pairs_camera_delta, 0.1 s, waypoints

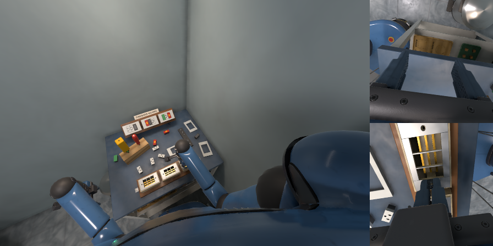R -13 260 791, 0 63 78, 48 68 -55, 8. L -472 393 656, 0 63 78, -44 -70 56, 72. Base. Camera 851, 0 -63 -78

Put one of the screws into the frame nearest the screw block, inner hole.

R: position x=+0 y=+2 z=+3 grip=-3 | L: rotation rx=+0.1 ry=+0.0 rz=+0.0 | base forward=+0 left=+0 turn_left=+0.0
